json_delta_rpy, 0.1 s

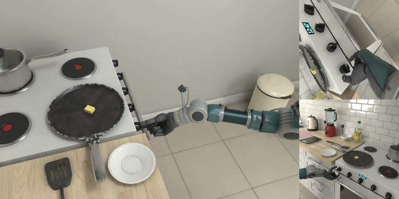R 595 -75 857, 70 71 0, 34 -33 -88, 33, tips 15 14 124, 15 80 126, 7 43 69, -9 40 61, -21 39 55. Camera 238 534 1688, 34 -63 -70, -88 -47 0

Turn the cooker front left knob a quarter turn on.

{"arm": {"position": {"x": -10.9, "y": -11.3, "z": 2.1}, "grip": 0.38, "middle": {"middle_x": 0.0, "middle_y": -0.1, "middle_z": 1.3}, "ring": {"ring_x": 0.0, "ring_y": -0.3, "ring_z": 0.9}, "little": {"little_x": -0.3, "little_y": -0.5, "little_z": 1.3}}}
